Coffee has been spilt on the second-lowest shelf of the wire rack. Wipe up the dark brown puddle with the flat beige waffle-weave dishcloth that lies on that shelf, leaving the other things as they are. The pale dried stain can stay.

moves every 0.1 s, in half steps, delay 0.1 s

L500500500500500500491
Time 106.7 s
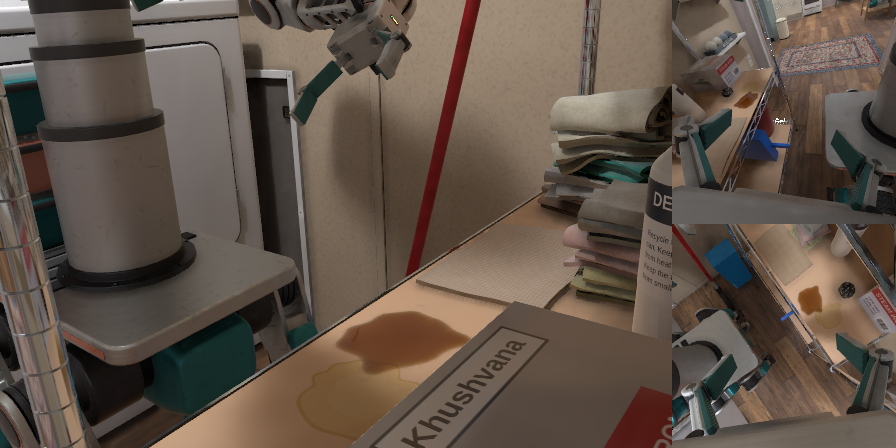C520 R471500380531594512545497411144e391451314 L503532456467545417426542552144e477499580

L513508485504496501500
L533518459510490506480
L557532431519482510500
L574540412524478513482e565568412
L582544404526474512500e570568397
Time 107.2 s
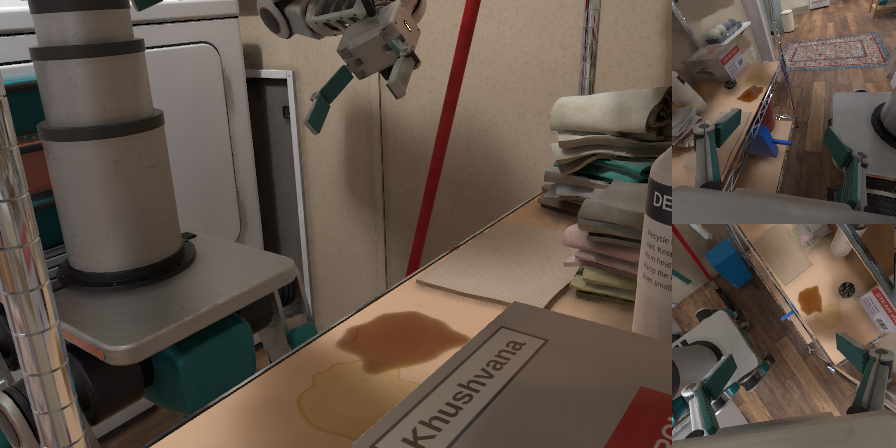C520 R471500380531594512545497411144e391451314 L509535448470549418421536550120e481504575

L585544399528472512487e570564387
L584544398528472514500e571554382
L584544398530470513492e571546376
L580542397530470513500e568536371
L577542393530470513492e567526367
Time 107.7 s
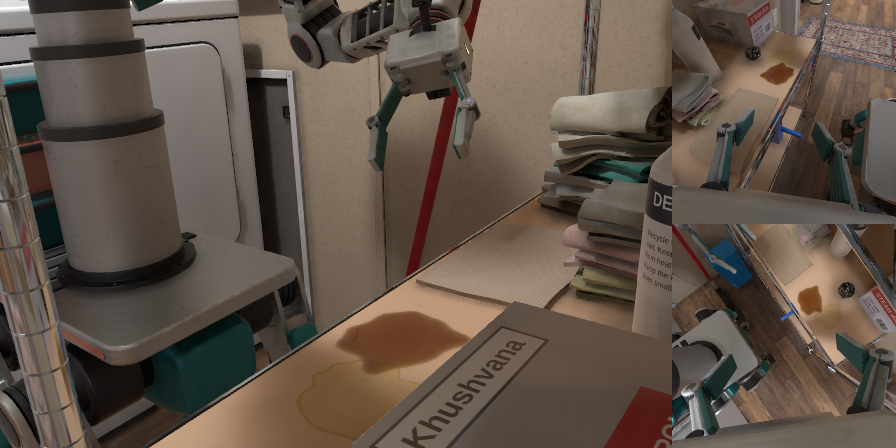C520 R471500380531594512545497411144e392451314 L525544429479561424410519540091e497517551

L571538394528472514500e577510375
L565534400528472514500e591488390
L552526418525476510500e591476417
L537518442518482506500e575472443
L521512466511488504500e548480470
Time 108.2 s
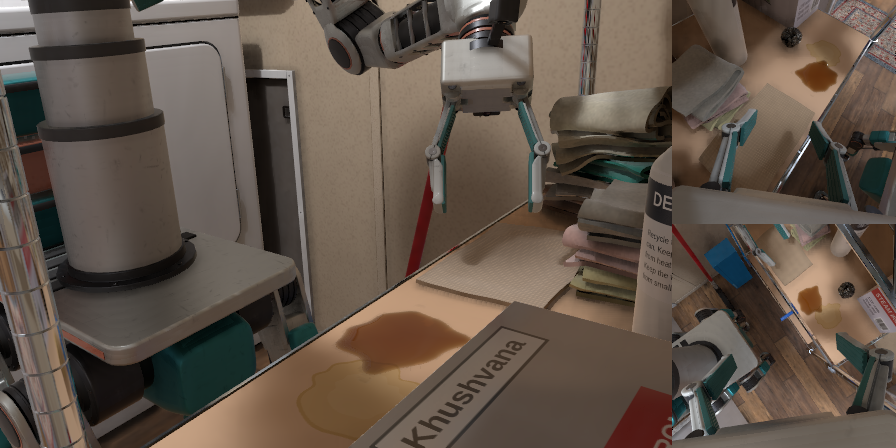C520 R471500380531594512545497411144e392451314 L541552405487575435402502522083e514518525

L511506487504494501497
hold
hold
hold
hold
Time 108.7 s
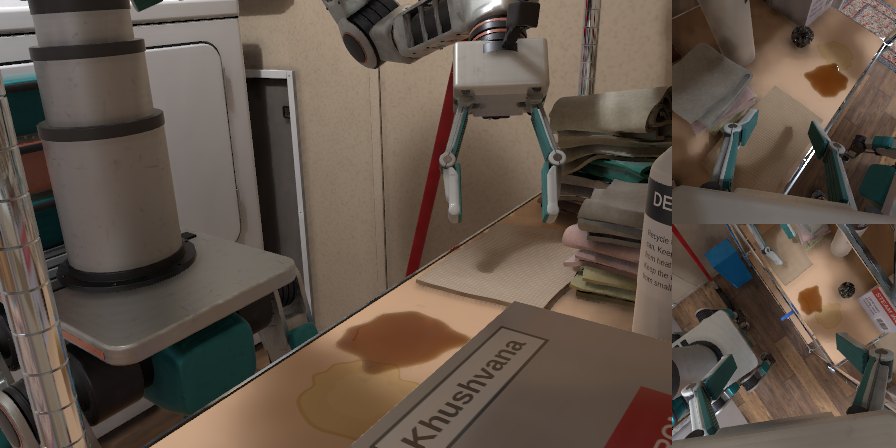C520 R471500380531594512545497411144e391451314 L543553402488577437402500518080e520515521

L500500500
hold
hold
L499518494e504496499
L498536490e508496498
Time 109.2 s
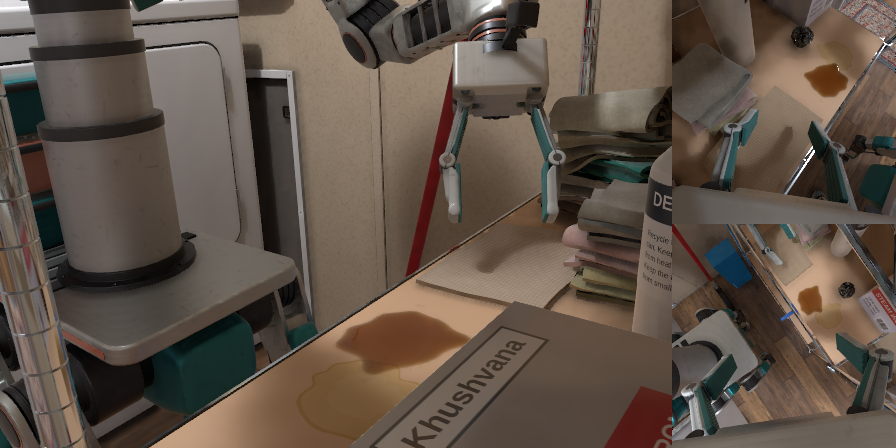C520 R471500380531594512545497411144e391451314 L543553402488577437402500518080e520515521

L497550486e502498493
L497552488e493506489
L496546491
L497542497
L500528500
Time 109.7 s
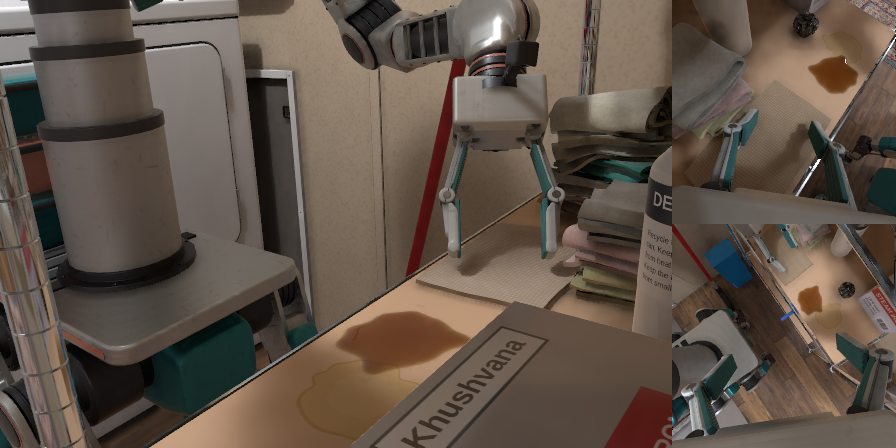C520 R471501380531594512545497411144e391451314 L542563400488577437402500519080e520515520

L500516500500500500460
L500508500500500500490
L498508499500500500490
L498508499502500500490
L496508499502500500490
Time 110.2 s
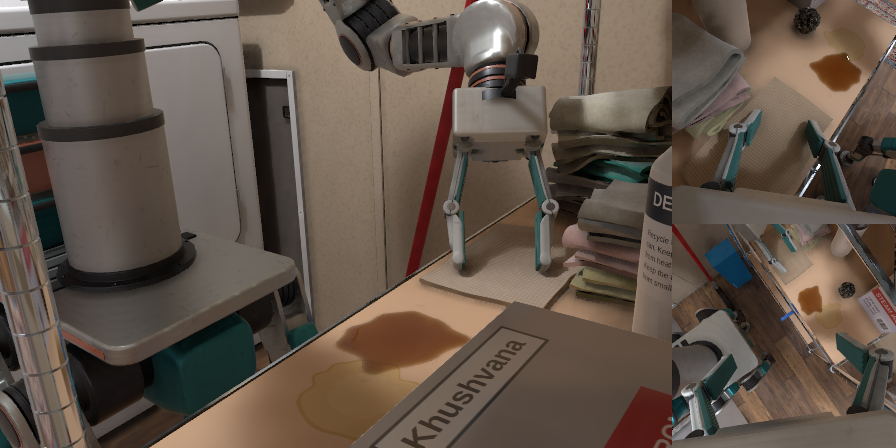C520 R471500380531594512545497411144e391451314 L542565400488577437402500519070e519516520

L495508497502500500490
L493508498502500500490
L493508498502500500490
L493508498500500500490
L495508497500500500490
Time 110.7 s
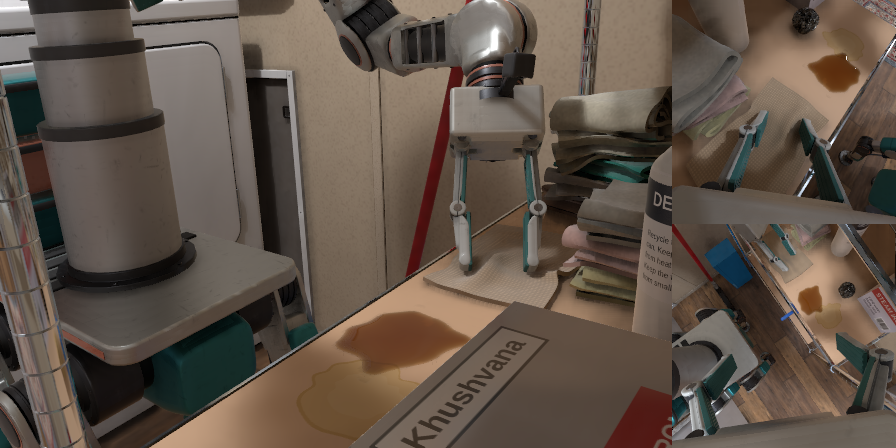C520 R471500380531594512545497411144e391451314 L541565399488577437402500519050e519516519

L493508498500500500490
L493508496502500500490
L490506494502500500490
L486496493502500500490
L483486490502500500490
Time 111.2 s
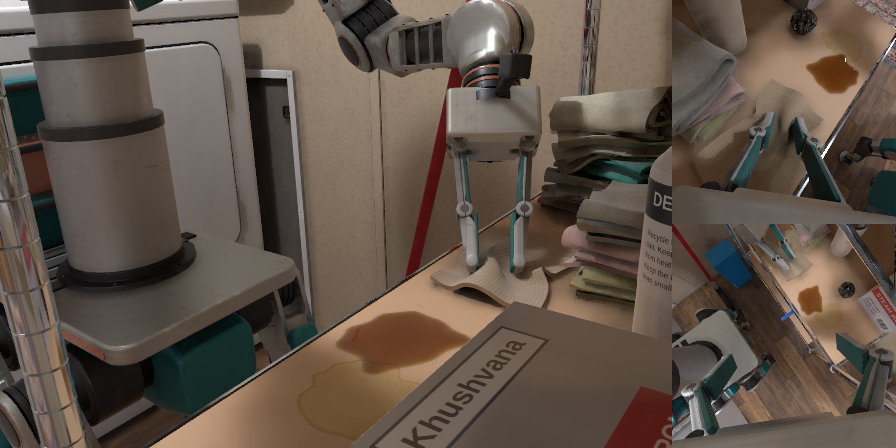C520 R471500380531594512545497411144e391451314 L540565398488577437402500519027e519516519

L486484491500500500490
L492488494500500500490
L498496500500500500494
L500500502500500500494
hold
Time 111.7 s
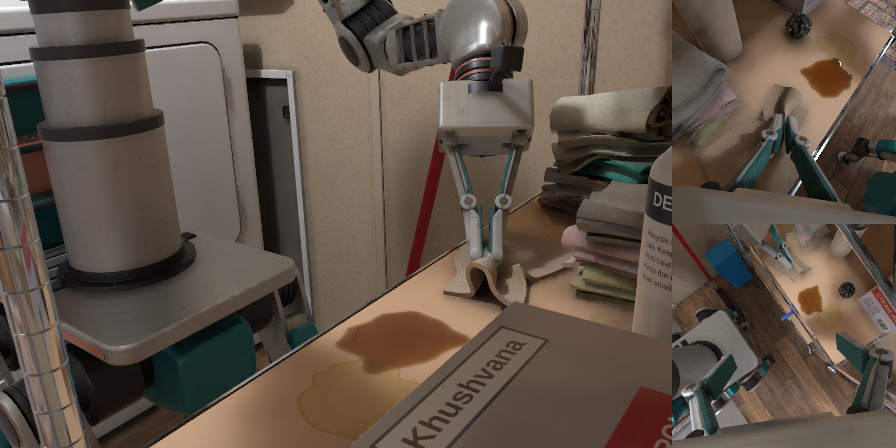C520 R471500380531594512545497411144e391451314 L538563397488577437402500519005e519516518

hold
L478504487498508500500
L456506471496516501490
L432510457494526501500e491506463
L422510451494530501500e489506455
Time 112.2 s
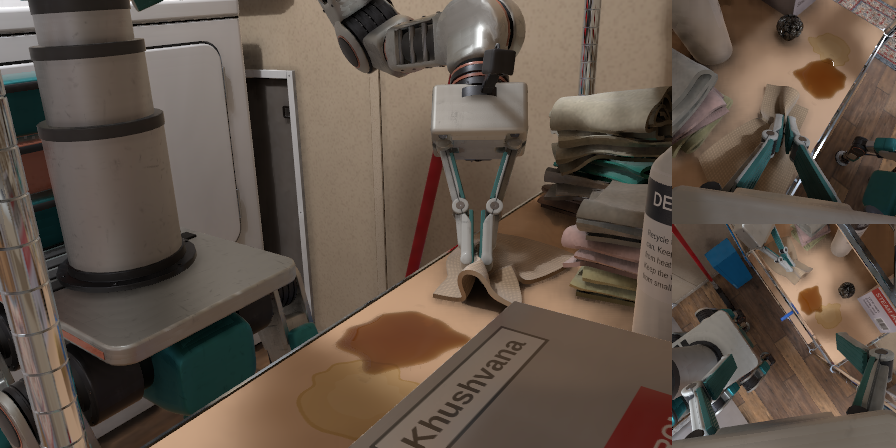C520 R471500380531594512545497411144e391451314 L533564395485576437403500524004e518517517

L422510449495528503500
L428508449497524503500
L441506452496520501500
L450504454498516500500
L457502457498512500500
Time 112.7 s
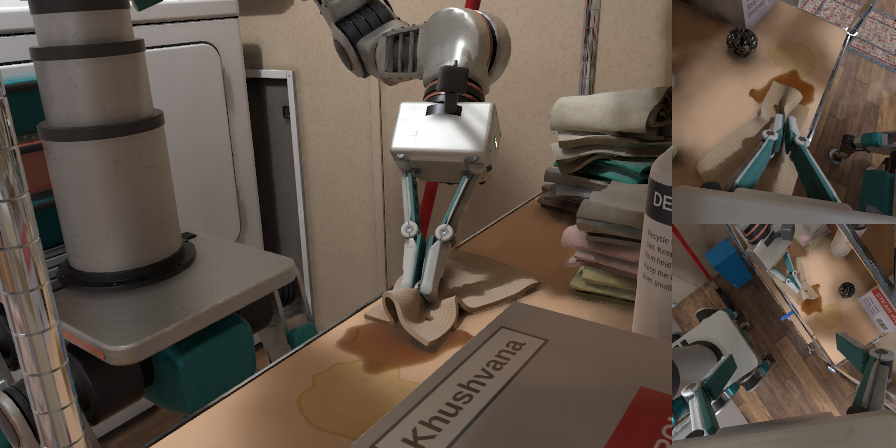C520 R471500380531594512545497411144e392451314 L518565384472574438409500541004e517517507

L459502456500510502500
L459502458500508500500
L459502456500508500500e485498454
L459502458498508500500e483498455
L459502456498510500500e484496452
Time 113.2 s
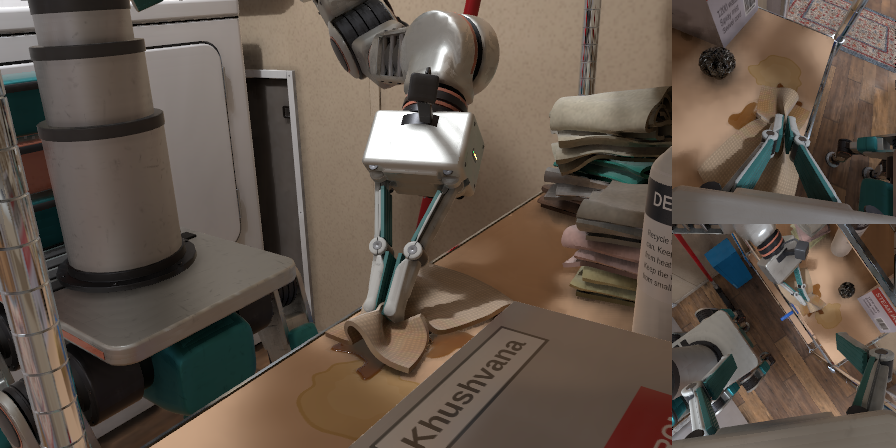C520 R471500380531594512545497411144e392451314 L510565375468573440412500547004e515517498

L461502456498510500500e487494454
L461502456498510500500e486494452
L461502456500510500500
L461502456500510500500
L466502453500510500500
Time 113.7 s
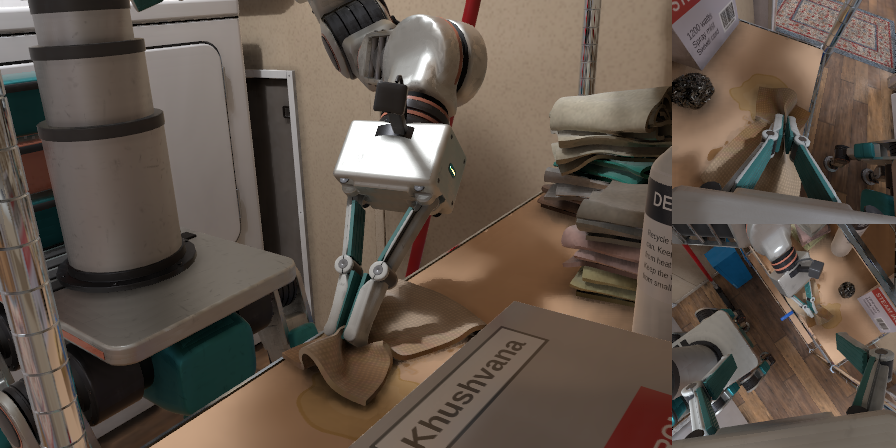C520 R471500380531594512545497411144e391451314 L501565366463573442416500554004e512516488

L476502450499508502500
L499502453499506502500
L524502463
L543502482500498498500
L554502502500494498500
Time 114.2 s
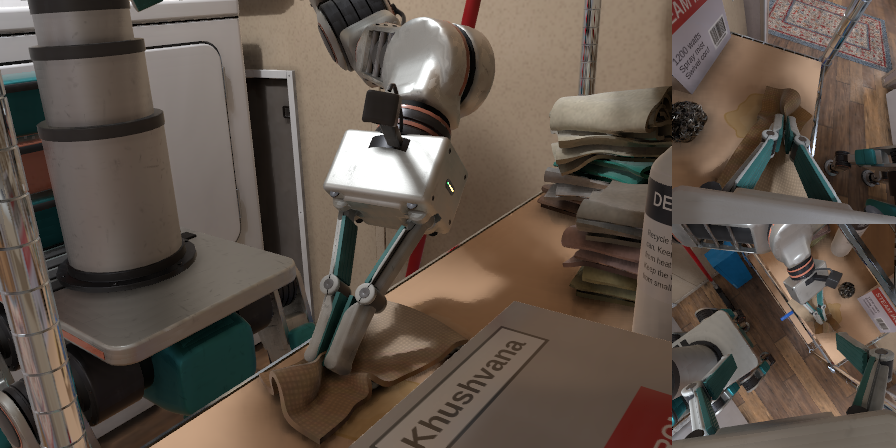C520 R471500380531594512545497411144e392451314 L499565356460572443418499558004e511511477

L554502520500490498500e512506524
L553502533500490500500e511512536
L549502540502488500500
L547502542502488500500
L548502544502488500500
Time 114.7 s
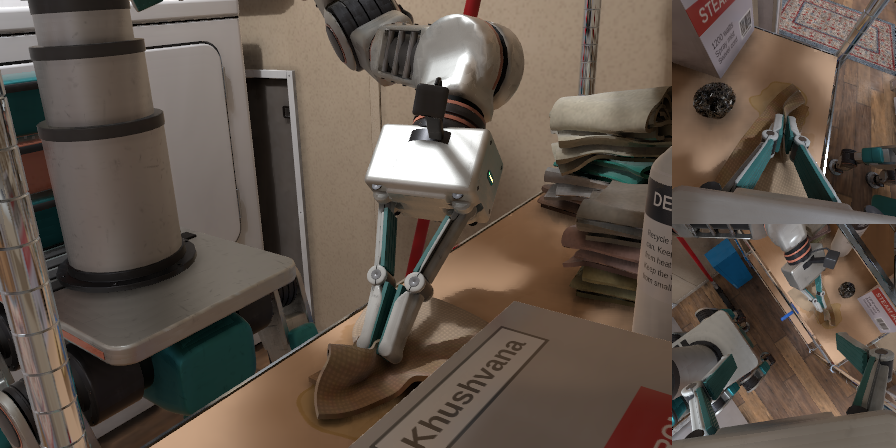C520 R471501380531594512545497411144e391451314 L509565360463572441415500553004e514512481

L547502542500490500500
L547502542500488500500
L547502542501488498500
L548502544501488498500
L548502544502488500500
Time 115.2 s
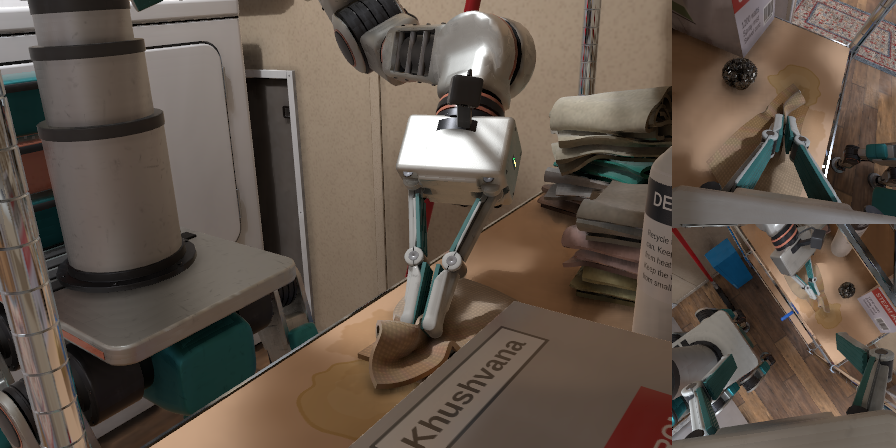C520 R471500380531594512545497411144e391451314 L519565370469573439411500545004e517514490

L546500545500488500500e504508544
L544498547502486500500e499510548
L545494557502476500500
L543490568502464500500
L543490576502456500500
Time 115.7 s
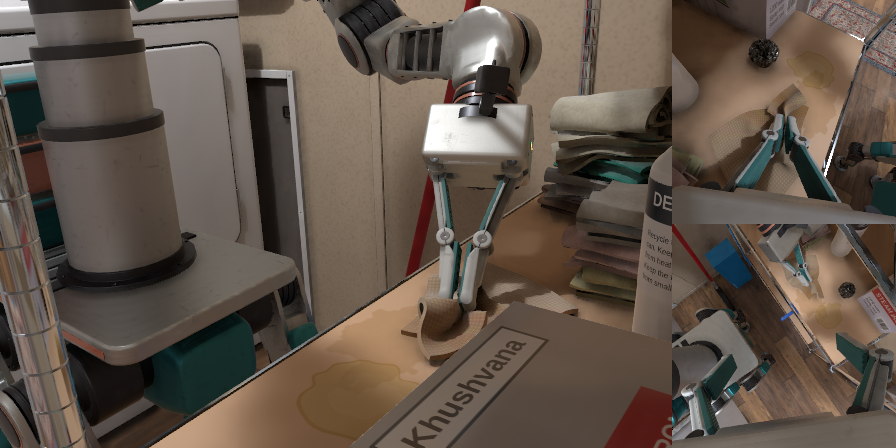C520 R471501380531594512545497411144e391451314 L528565380476573436406500535004e518516500

L539494575502454500500
L530498565502460500500
L524502550502468500500
L515502529500480498500
hold
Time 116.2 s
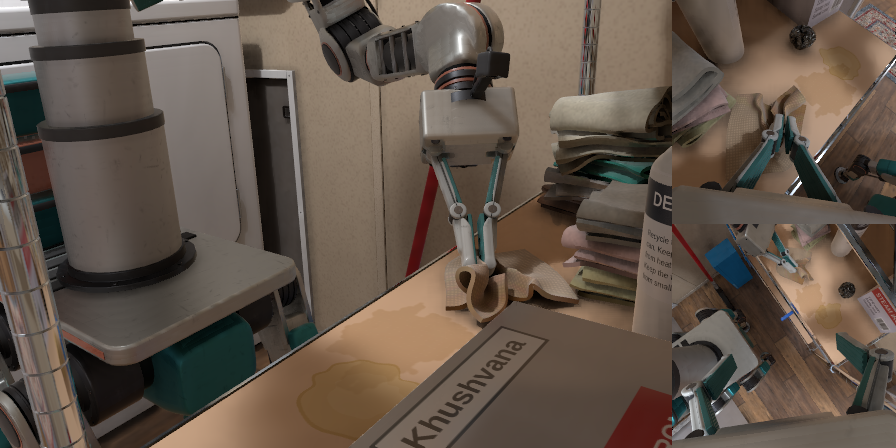C520 R471500380531594512545497411144e391451314 L535564393494574433400500508004e512520517

hold
hold
L498500500
L498500500500500502539
hold
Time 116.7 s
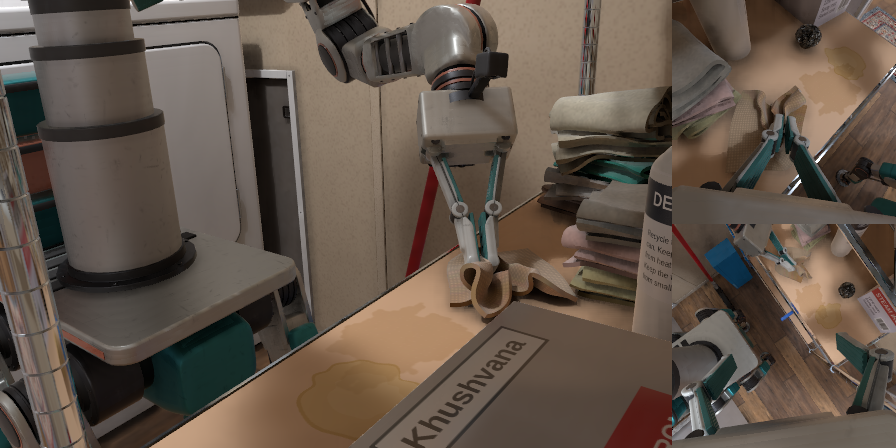C520 R471500380531594512545497411144e391451314 L536564395497574433400500504004e510520519

L500498500500500500540
L500496500500498500540
L500490502500498500538e496502499
L496476507e499500506
L490458517500500500506e504496518
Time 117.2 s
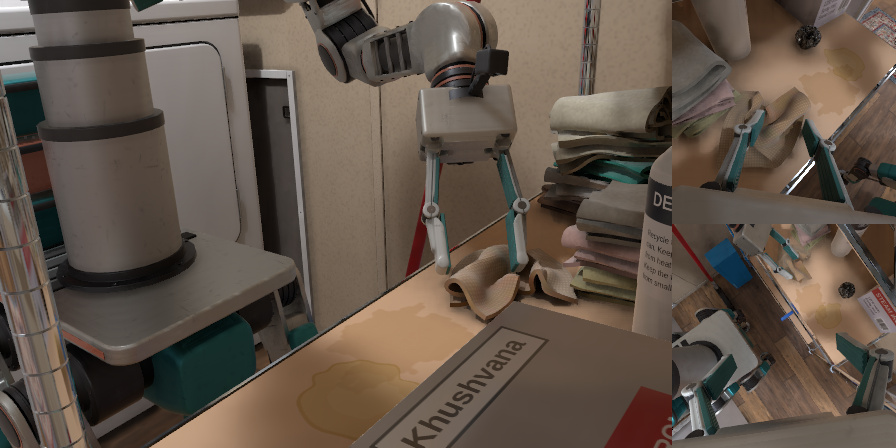C520 R471500380531594512545497411144e391451314 L535563395497574433400500504061e510520519

L480448536500504500500e509492537
L469446553500506500504
L458456572500510500500
L449464586500514500504
L444472594500516500500
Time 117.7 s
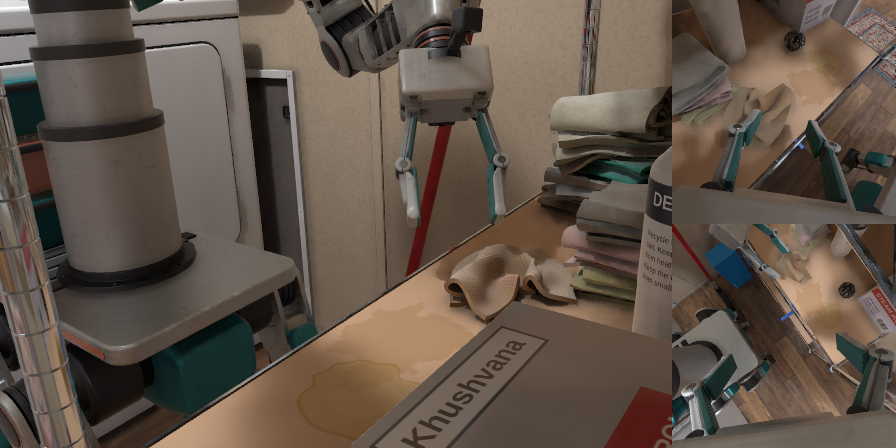C520 R471501380531594512545497411144e391451314 L530553405495574433400500507075e511519527

L443474596500518500504e495474598
L446478591500516502500e491472593
L450480584500516502500e493470584
L462484565500512502500e495472565
L473490543
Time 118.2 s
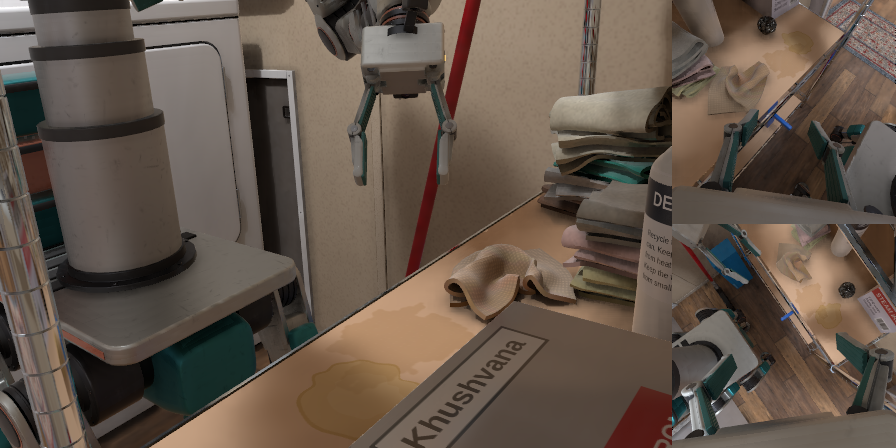C520 R471500380531594512545497411144e391451314 L518547424488574434402500518079e510514548

L487494522500504500500
hold
L499500502
hold
hold
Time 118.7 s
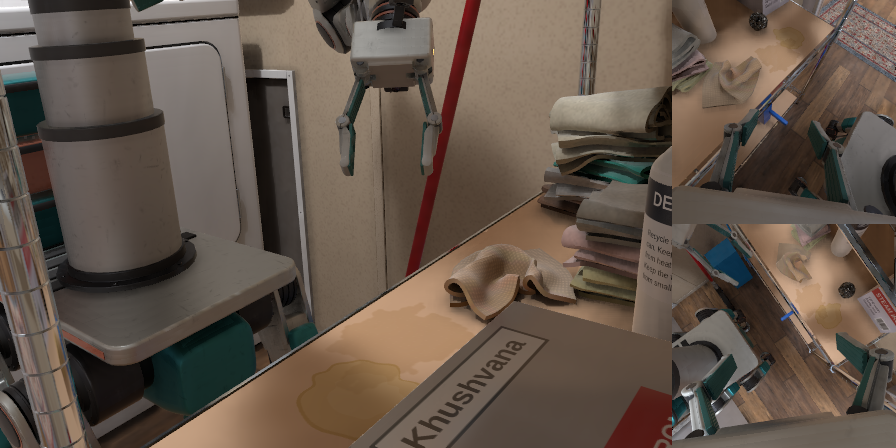C520 R471500380531594512545497411144e391451314 L516546429486574434402500521079e509511554

hold
hold
hold
hold
hold
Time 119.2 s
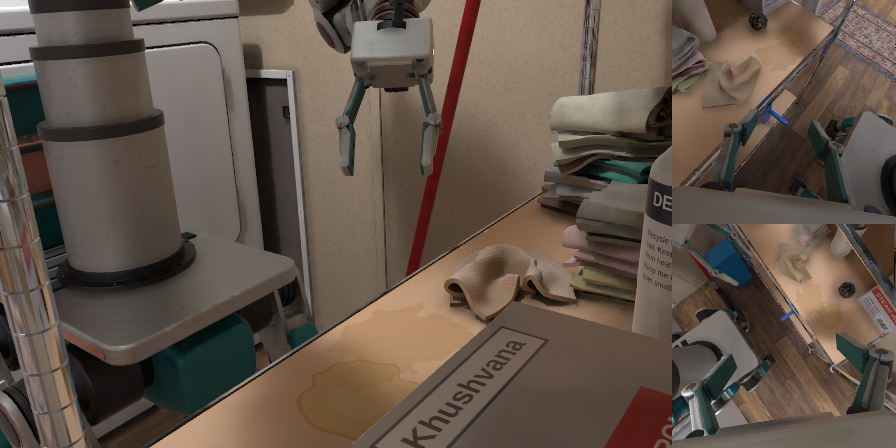C520 R471500380531594512545497411144e391451314 L516546429486574434402500521079e509511554

hold
hold
hold
hold
hold
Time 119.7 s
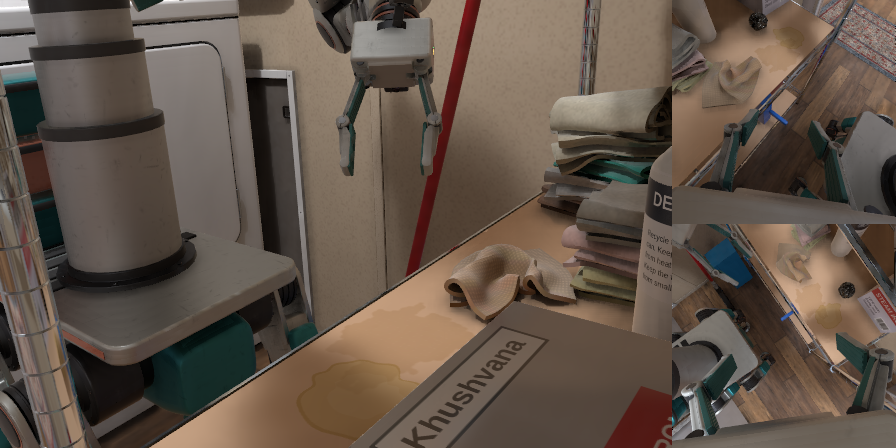C520 R471500380531594512545497411144e391451314 L516546428486574434402500521079e509511554

hold
hold
hold
hold
hold
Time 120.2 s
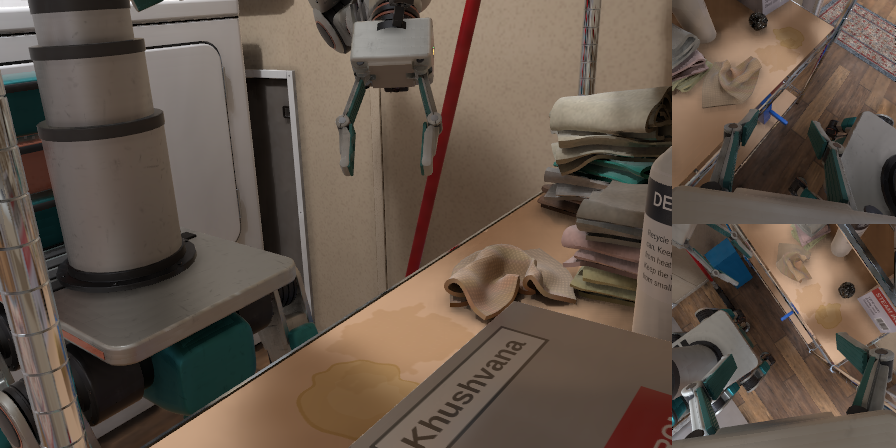C520 R471500380531594512545497411144e391451314 L516546429486574434402500521079e509511554

done
